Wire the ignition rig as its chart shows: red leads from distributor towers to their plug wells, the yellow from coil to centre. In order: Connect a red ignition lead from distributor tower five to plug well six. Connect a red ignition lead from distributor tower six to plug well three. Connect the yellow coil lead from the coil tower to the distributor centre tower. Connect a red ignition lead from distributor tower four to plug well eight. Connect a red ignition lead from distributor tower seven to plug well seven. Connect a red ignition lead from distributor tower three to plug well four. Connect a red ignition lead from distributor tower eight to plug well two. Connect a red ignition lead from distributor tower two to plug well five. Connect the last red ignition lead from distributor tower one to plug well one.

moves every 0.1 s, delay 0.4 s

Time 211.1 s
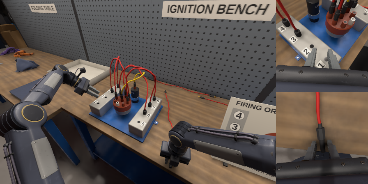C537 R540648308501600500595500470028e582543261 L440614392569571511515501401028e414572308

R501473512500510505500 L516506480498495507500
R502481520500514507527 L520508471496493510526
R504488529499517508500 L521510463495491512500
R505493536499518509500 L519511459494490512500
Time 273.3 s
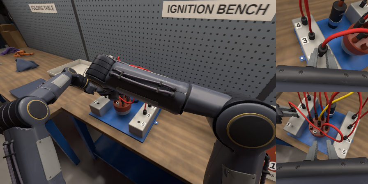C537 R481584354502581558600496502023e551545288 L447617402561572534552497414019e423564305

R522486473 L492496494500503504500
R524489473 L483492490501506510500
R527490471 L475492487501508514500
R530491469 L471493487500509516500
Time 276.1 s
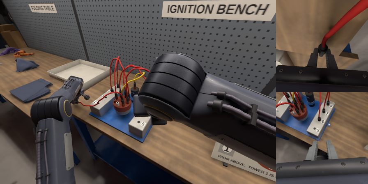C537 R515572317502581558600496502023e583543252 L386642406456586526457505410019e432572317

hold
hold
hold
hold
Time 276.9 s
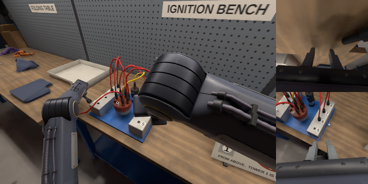C537 R515572317502581558600496502023e583543252 L385645410448580529451500413036e436576321

hold
hold
hold
hold
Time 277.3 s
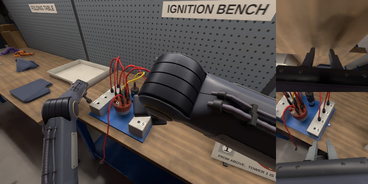C537 R515572317502581558600496502023e583543252 L385645410448580529451500413036e436576321

hold
hold
hold
hold
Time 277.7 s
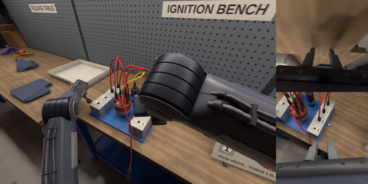C537 R515572317502581558600496502023e583543252 L385645410448580529451500413036e436576321

hold
hold
hold
hold
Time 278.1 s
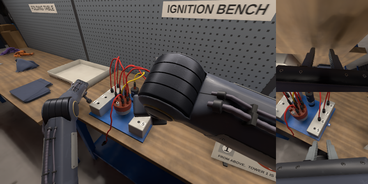C537 R515572317502581558600496502023e583543252 L385645410448580529451500413036e436576321

hold
hold
hold
hold
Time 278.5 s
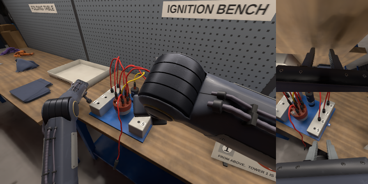C537 R515572317502581558600496502023e583543252 L385645410448580529451500413036e436576321

hold
hold
hold
hold
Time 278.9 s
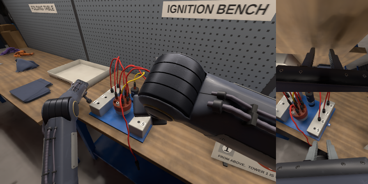C537 R515572317502581558600496502023e583543252 L385645410448580529451500413036e436576321

hold
hold
hold
hold
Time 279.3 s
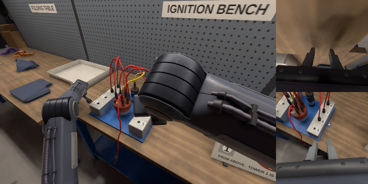C537 R515572317502581558600496502023e583543252 L385645410448580529451500413036e436576321

hold
hold
hold
hold
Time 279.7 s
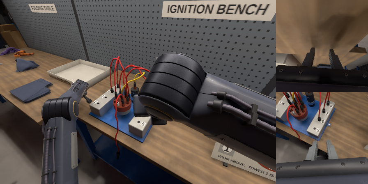C537 R515572317502581558600496502023e583543252 L385645410448580529451500413036e436576321

hold
hold
hold
hold
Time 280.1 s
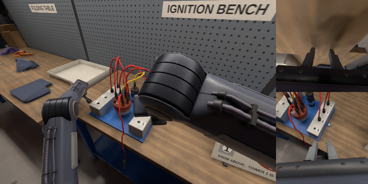C537 R515572317502581558600496502023e583543252 L385645410448580529451500413036e436576321

hold
hold
hold
hold
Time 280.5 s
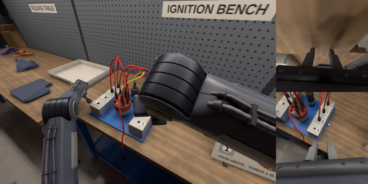C537 R515572317502581558600496502023e583543252 L385645410448580529451500413036e436576321

hold
hold
L500492499
R501500499 L500484498
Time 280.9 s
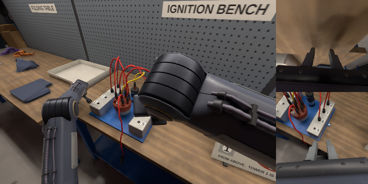C537 R515572317502581558600496502023e583543252 L385645410448580529451500413036e436576321

R505500500 L502474496502498498500
R509500502498501499500 L504469493503495496500
R515500504496501499500 L508469486505491494500
R518501507496501499500 L513475478506488492510
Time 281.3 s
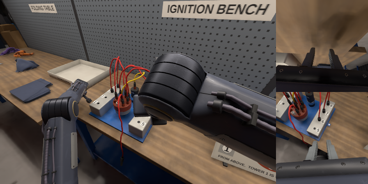C537 R515572317502581558600496502023e583543252 L385643410448580529451500413036e436575320

R521501507496501499500 L518479469507486491500
R521500507496501499500 L522482462508485490500
R519500507496501500500 L525487459507485490500
R518500507497501500500 L526489457507485490500
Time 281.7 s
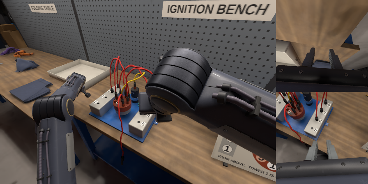C537 R519572319503583555600495502023e584543251 L387632406450582529459507409036e436569316

R517500507498501499500 L528491456507485490500
R517500506498501499500 L529492455507485490500
R516500506498501499500 L530494456507484490500
R515500506498501500500 L531495457506484490500
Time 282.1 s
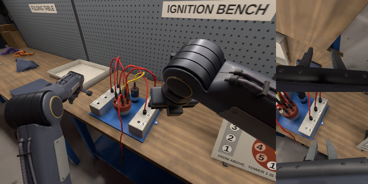C537 R527573323505586550600494501023e585543249 L397625392456585528481522404046e438556303

R515501506 L531496458506485491500e498487462
R515501505499500500500 L532497459506485490500e495489462
R514501504499500499500 L532499461506485490500e490493464
R513501505 L533500462506484490500
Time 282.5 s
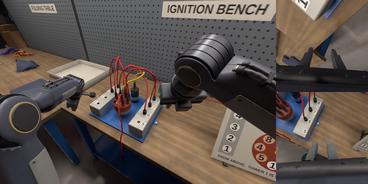C537 R534573326506588548600493500023e585544247 L409622374462588529506534406046e439545285

R512501505 L533502465506484491500
R513501504499500500500 L533502467506485491500
R511501503 L527503473505488493500
R507500502 L518502483503492495500
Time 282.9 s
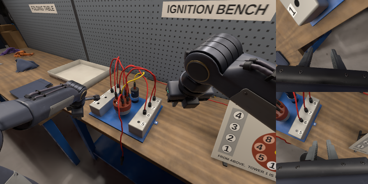C537 R540573329507589546600493499023e585544246 L422622358468590530531540414046e436541269

L510501491501496497500
hold
hold
hold
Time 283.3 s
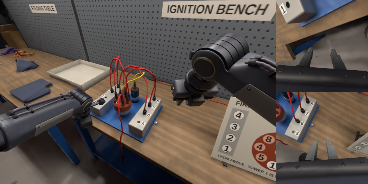C537 R544574331507589545600493499023e586544245 L434623346472591531551542425046e430541258

hold
hold
R499500499
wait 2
L500500499
hold
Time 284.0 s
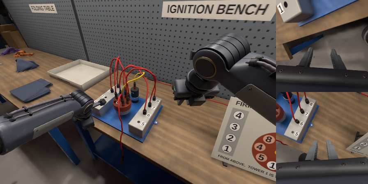C537 R545574331507589545600493499023e586544245 L436623344473591531553541426046e429541257

hold
B499506495
B498516485
B498528474
L497500499 B497539464
B496550454
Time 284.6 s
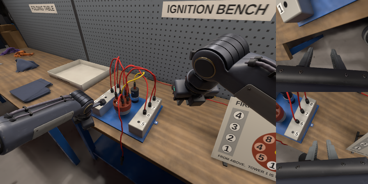C537 R544574331507589545600493499023e586544245 L436623344473591531553541426046e429541257

B496557447
B497564441
B497568437
B496568437
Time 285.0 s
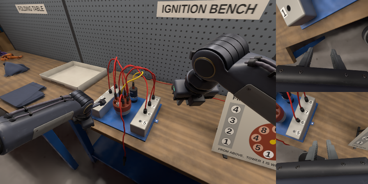C537 R544574331507589545600493499023e587544246 L435623344473591531553541426046e430541256

B496569436
B496564440
B496560444
B497552452
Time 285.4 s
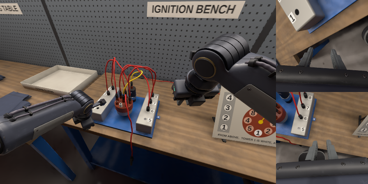C537 R544574331507589545600493499023e589544247 L436623344473591531553541426046e432541256

B497544460
B497533469
B498521480
R503500499 B499509491
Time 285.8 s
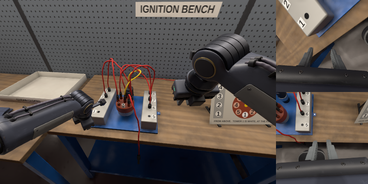C537 R545574331507589545600492499023e589544247 L436623345473591531553541426046e432541256

hold
hold
hold
hold
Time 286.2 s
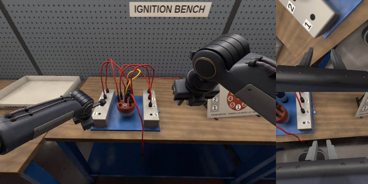C537 R545574331507589545600492499023e587544245 L436623345473591531553541426046e430541257

R502500500 L506501495501498499500
R506500502 L514503491502495497500
R510501503 L525505484504491494500
R512501504 L533508479506487492500
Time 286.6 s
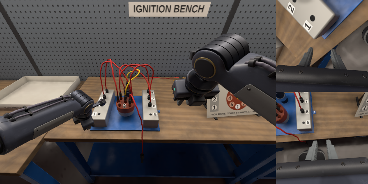C537 R545574331507589545600493499023e586544245 L436623344473591531553541426046e429541257

R514502504 L538511477506486492500
R514502505 L539513477506486492500
R514502505501500500500 L541515477506485491500
R514502505 L542516478506485490500
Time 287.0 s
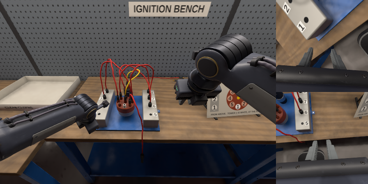C537 R547575332507589545600493499023e586544244 L443625340475591533562541433046e428541256

R514502504501500500500 L542516480506485491500
R514502504502500500500 L543518480506485491500
R514502504 L543519482506485491500
R515502505502500500500 L544520482505485491500
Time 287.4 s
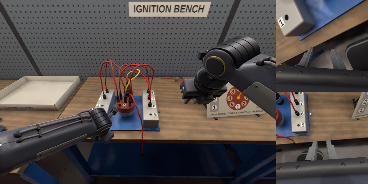C537 R553576335507589546600493499023e586544243 L460631331478591536579538452046e428541256

R515502506502499501500 L545521484505485491500e547496507
R516502506502499501500 L546522484506485491500
R517502506503500500500 L546522486506484491500
R517502506504500500500 L544522488506485491500
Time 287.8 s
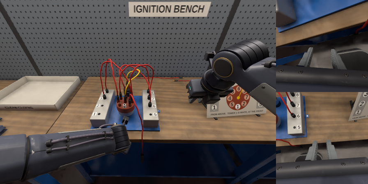C537 R559577337507588547600493499023e586545241 L478639323481590540591531474046e438539260

R518502506504499501500 L541523490506485491500
R520502507504499501500 L539524493506485491500
R520502508504499501500 L531525500505485492500
R520501509505499501500 L523527507505486493500
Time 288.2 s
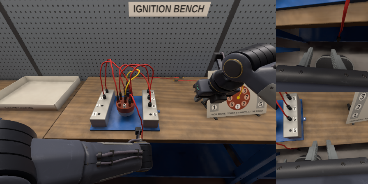C537 R566578340506586550600494500023e586545239 L497648318482588544598521497046e460538262

R515500507505499501500 L512526516503491495500
R509500504503499500500 L504524521502495497500
R503500502 L498519520
L497512513
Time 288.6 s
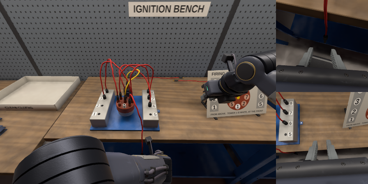C537 R574579344503583555600495501023e586546236 L512659316482586547597509520046e483544261

L498505506
hold
hold
hold
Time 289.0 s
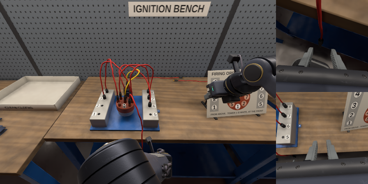C537 R578579346502581558600496502023e586546235 L513668324481586548596505527046e496551264

R499499499
L499500500
L497506502
L495514505501501500500
L493521508501502501500
L493524510501502501500
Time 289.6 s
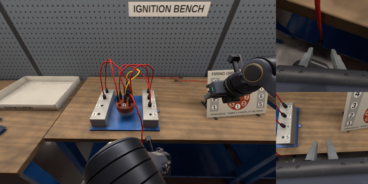C537 R578579346502581558600496502023e586546235 L513669325482586548596505527046e498552265

L492526511501502501500
L492525510502502500500
L494519508
L495514506501501500500
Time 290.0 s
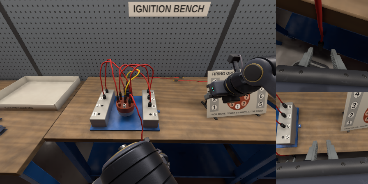C537 R578579346502581558600496502023e586546235 L512675328482585549597506525046e503555266

L497512506
L497510506
L497508505
L498506503
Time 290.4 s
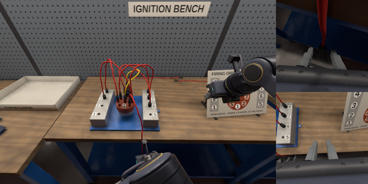C537 R578579346502581558600496502023e586546235 L509686332482584551597506523046e515567266

L499503502
hold
hold
L499499499500500500460
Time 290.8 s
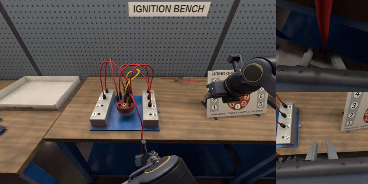C537 R578579346502581558600496502023e586546235 L508689334482584551597506523046e518571267

L499499499500500500460
L499500499500500500460
hold
L500499499500500500465
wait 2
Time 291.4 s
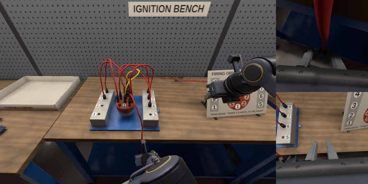C537 R578579346502581558600496502023e586546235 L508690335482584551597506523046e519571267

L499500500
hold
hold
hold
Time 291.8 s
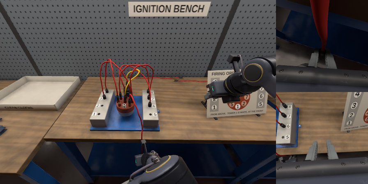C537 R578579346502581558600496502023e586546235 L508690335482584551597506523015e518571268

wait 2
L500495494
L501490488
L503483479
L503477474499501500500
L501472475497503501500
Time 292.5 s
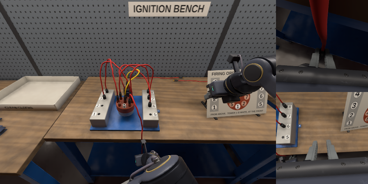C537 R578579346502581558600496502023e586546235 L508690335482584551597506523013e518571268

L497470480494506501500e455461510
L490465491491510501500
L484461502490514501500
L477459510491516500500
